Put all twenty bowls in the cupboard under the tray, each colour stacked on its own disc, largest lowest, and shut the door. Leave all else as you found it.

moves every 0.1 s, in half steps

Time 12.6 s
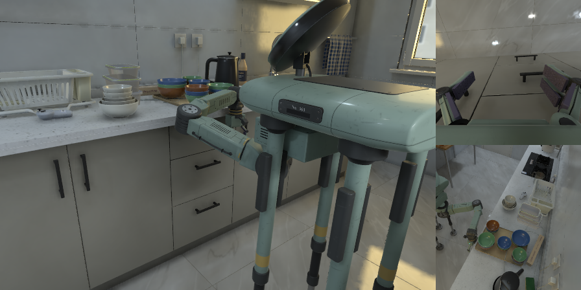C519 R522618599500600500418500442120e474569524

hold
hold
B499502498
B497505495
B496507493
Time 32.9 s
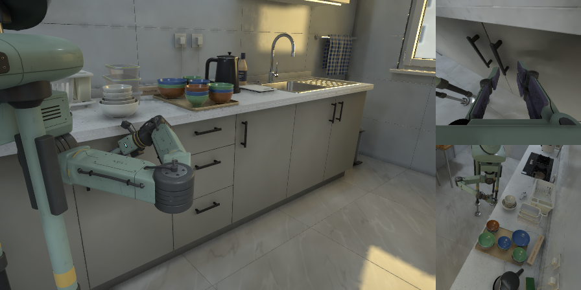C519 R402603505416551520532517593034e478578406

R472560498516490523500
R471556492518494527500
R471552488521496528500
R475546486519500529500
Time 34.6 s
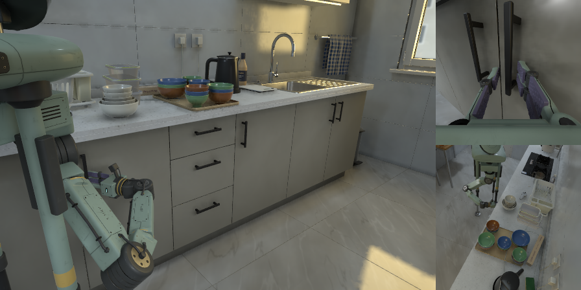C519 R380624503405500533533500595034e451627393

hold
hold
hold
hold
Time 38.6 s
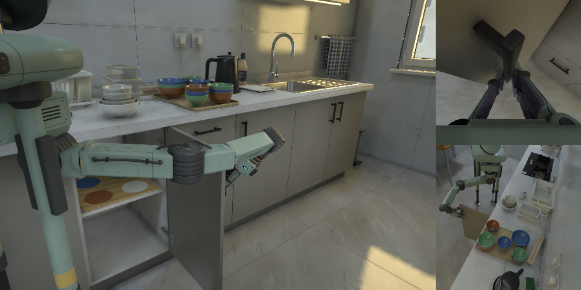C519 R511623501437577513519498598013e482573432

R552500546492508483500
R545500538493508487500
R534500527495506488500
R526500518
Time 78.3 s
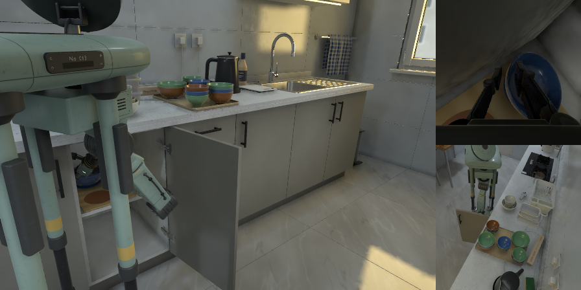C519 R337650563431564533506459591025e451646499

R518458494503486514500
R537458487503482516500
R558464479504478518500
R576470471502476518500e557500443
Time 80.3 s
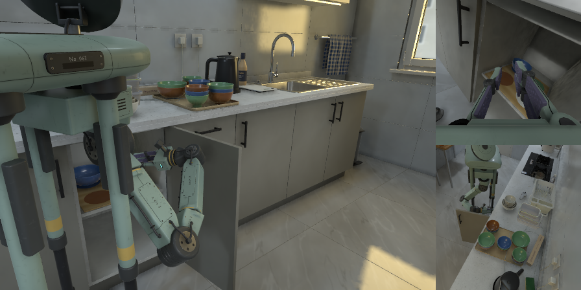C519 R423613524406521525517466592025e476636425

R576426479496516498500
R571422490494516495500
R564416498493516491500
R553412511493514489500
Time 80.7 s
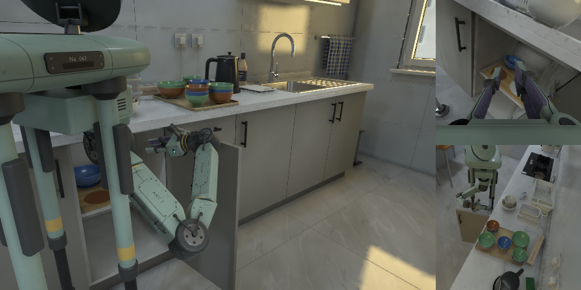C519 R441594521411527537528468591025e486625421

R542414526491512487500
R530418544491510487500
R517422561493508487500e575392552
R507430578495508486500
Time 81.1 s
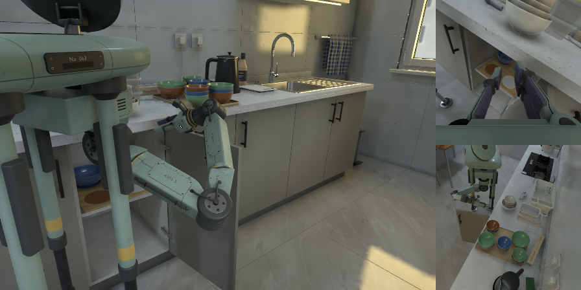C519 R447579527417538541531471590025e502603429

R500436590495508486500
R494444595495508486500
R491450599495508486500
R489454601495510488500
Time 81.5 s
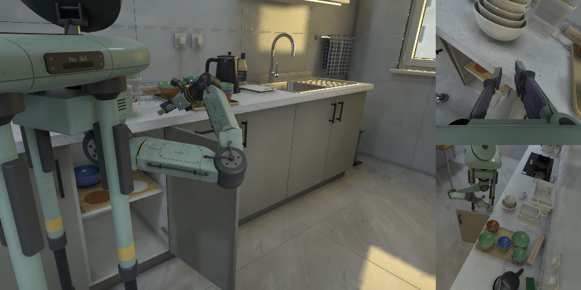C519 R447564549425550543532472590026e512581448

R487460602495510488500
R485460606495510488500e500410588
R485464604497510488500e490414587
R485464606497512488500
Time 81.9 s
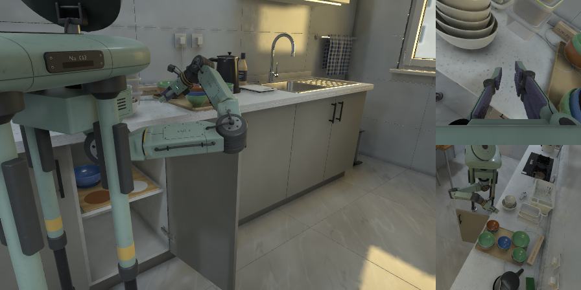C519 R444556571432558545535473589025e512562467

R485468608497512490500
R485470608497512492500
R485472608499512492500
R483472608499512492500
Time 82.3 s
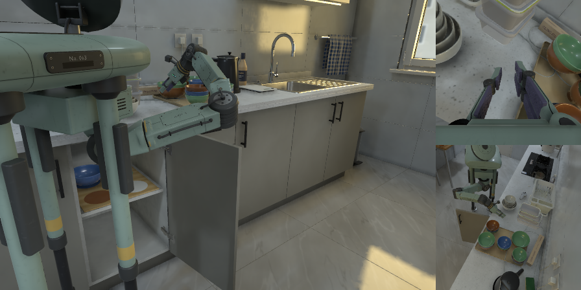C519 R440549593439563548540473587025e505549487

R483474610499512492500
R483478610499512494500
R485480610499514494500
R485482608502514496500
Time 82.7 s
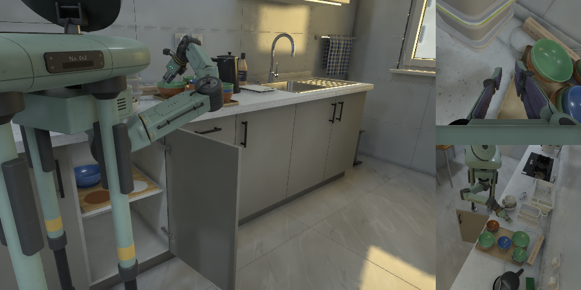C519 R437544617446567551545472585025e493540506

R485484606504512496500
R486488596504512496500
R489490579502510498500
R493494557502508500500
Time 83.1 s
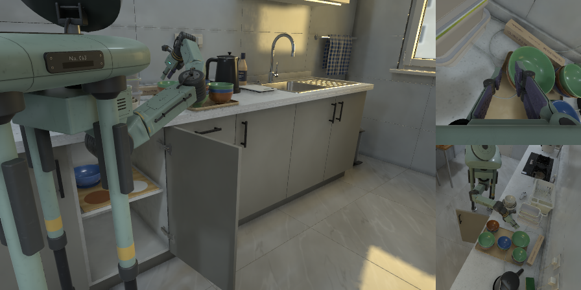C519 R434541636451568555550471581025e477537521

R495498539
R496498522
hold
R500500502502502500500
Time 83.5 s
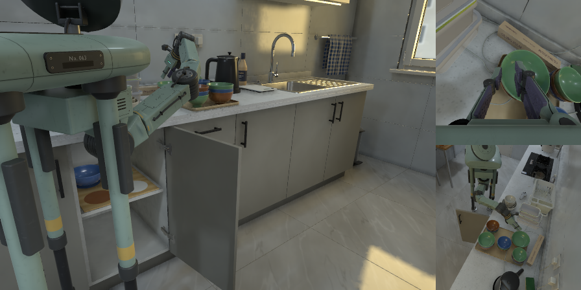C519 R433541642452567556552470580025e472537525

hold
hold
hold
hold
R491508507
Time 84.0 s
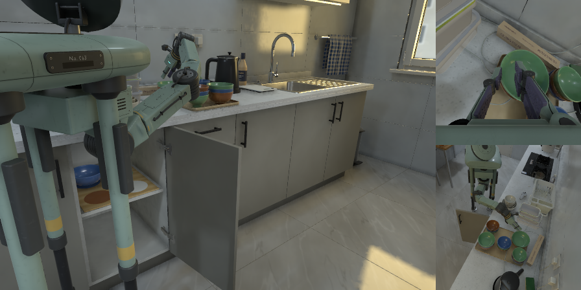C519 R433541642452567557553470579025e473537525

R479516512
R473526514
R473530514
R479532512
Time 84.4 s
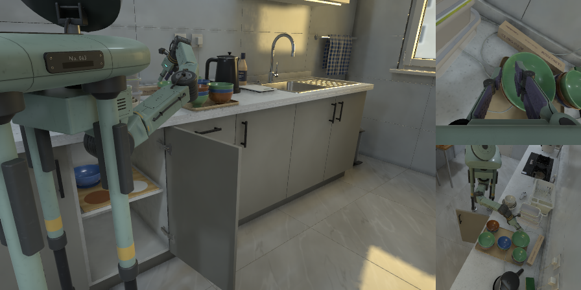C519 R428546645452567557553470580025e471539527

R485532509
R491530507
R492526505
R496514500
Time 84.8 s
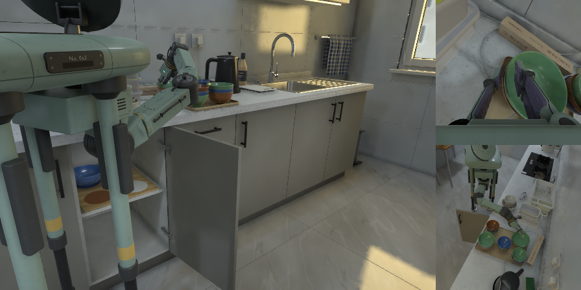C519 R426552646452567557553470579025e472542528

R500504498
hold
R500500500500500500475
hold
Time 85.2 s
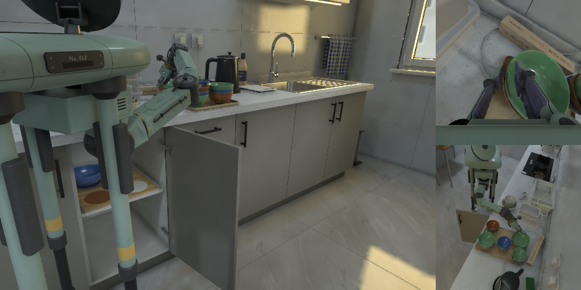C519 R426553646452567557553470579025e472543527

hold
hold
hold
hold
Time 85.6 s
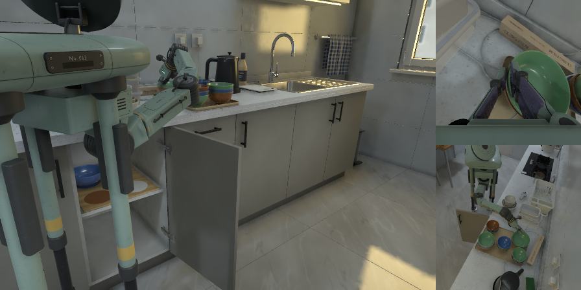C519 R425553646452567557553470579007e472543527

hold
hold
R498498502502500498500
R500496502505500494500
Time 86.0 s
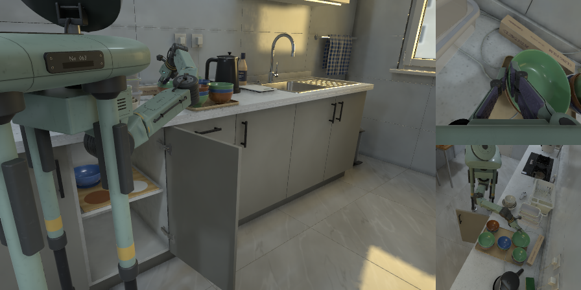C519 R426553646453567557553470579006e472542527

R500492500509500491500
R500488500509500493500
R500486498508500495500
R502488498
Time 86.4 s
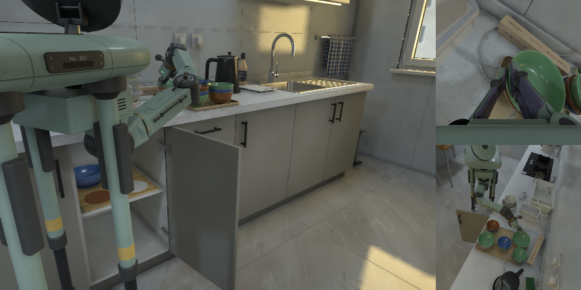C519 R425552646455567559552465578007e473541527

hold
hold
R500494498506500497500
hold
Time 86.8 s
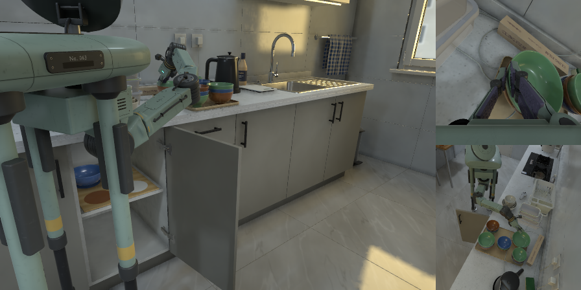C519 R425552646455566560552464578007e473541526

hold
hold
hold
R500494500504500498500
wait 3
